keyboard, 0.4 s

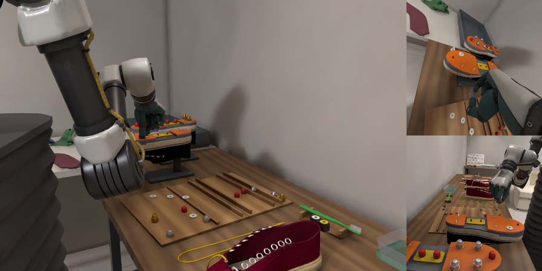R -170 242 961, -1 100 2, 8 -2 100, 7, tips 17 28 107, 18 58 109, 7 44 64, -10 42 58, -22 41 52. Base. Camera 418, 0 24 97, 100 1 0

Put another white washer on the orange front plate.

> a42 r26 w67 k1 q2 x7 thumb -1 0 1 index 0 -1 -1
